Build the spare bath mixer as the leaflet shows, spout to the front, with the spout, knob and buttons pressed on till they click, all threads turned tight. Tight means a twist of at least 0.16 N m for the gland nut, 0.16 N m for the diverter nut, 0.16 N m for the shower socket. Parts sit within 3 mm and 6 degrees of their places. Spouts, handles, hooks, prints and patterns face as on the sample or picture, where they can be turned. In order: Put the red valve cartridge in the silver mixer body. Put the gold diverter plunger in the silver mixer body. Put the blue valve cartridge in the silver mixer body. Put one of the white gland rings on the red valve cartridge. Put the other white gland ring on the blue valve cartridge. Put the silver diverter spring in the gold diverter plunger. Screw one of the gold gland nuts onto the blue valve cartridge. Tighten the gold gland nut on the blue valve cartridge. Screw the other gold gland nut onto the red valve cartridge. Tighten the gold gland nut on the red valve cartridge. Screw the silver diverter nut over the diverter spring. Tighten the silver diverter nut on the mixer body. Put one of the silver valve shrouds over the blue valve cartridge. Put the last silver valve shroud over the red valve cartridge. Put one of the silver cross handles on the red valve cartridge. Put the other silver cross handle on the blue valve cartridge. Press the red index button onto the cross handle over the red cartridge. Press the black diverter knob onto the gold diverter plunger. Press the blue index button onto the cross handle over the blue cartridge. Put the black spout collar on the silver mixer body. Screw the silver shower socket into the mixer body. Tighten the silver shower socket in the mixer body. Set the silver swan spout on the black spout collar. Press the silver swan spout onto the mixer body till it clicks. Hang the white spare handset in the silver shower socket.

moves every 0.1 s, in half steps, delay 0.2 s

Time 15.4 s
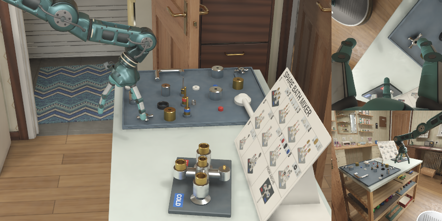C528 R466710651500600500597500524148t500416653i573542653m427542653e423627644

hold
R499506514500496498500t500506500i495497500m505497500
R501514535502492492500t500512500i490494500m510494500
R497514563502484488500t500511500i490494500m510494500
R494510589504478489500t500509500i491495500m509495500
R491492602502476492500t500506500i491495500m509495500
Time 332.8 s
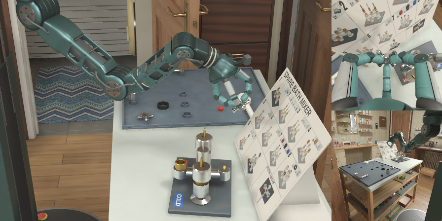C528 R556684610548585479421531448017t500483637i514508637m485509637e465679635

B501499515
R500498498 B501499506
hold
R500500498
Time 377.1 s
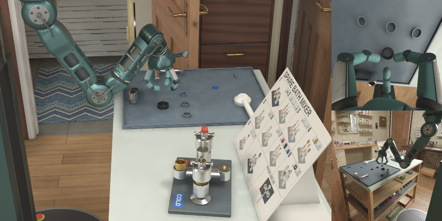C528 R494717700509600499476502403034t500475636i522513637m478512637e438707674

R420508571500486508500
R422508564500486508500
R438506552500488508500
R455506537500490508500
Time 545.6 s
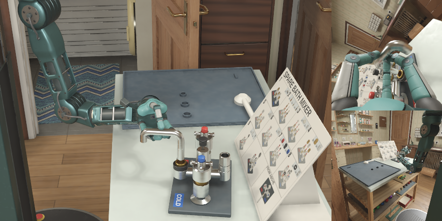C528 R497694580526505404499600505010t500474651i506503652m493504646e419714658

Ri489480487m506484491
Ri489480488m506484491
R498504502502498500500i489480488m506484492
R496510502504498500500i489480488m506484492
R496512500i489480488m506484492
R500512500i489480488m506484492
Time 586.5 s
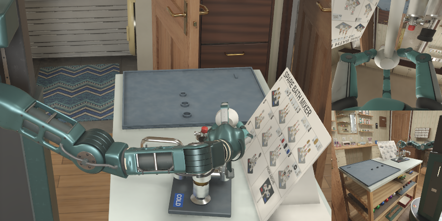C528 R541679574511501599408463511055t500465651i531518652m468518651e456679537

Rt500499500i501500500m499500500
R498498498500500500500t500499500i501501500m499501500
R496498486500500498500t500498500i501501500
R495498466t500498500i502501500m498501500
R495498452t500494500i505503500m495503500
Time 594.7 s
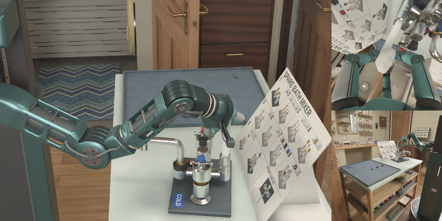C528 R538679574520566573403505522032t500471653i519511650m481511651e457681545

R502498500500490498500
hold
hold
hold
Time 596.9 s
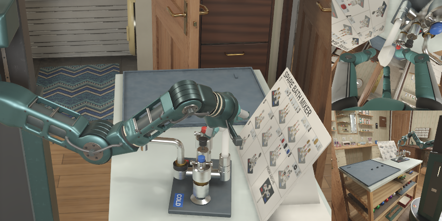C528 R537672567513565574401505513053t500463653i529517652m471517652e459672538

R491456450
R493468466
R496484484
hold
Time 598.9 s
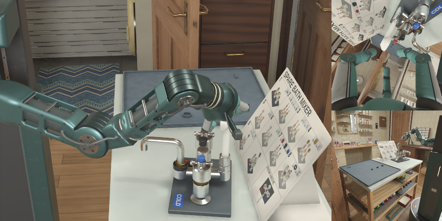C528 R534661554513565574401505513056t500463652i531518653m468518652e459663531

hold
hold
hold
hold
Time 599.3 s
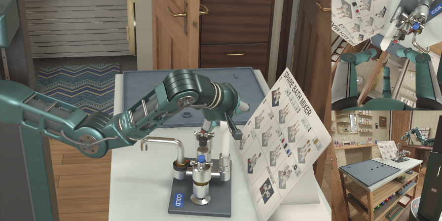C528 R534661554513565574401505513056t500463652i531518653m468518652e459663531

done
